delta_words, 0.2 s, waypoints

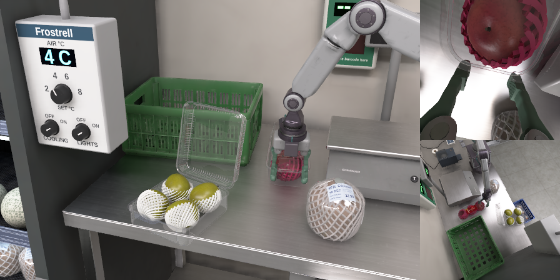R 199 549 970, 2 99 10, 98 0 -19, 63. Camera 598, 0 42 91, 100 1 0

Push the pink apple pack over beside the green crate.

R right 6 up 1 away 38 tipaway 1 cw 1 close 1
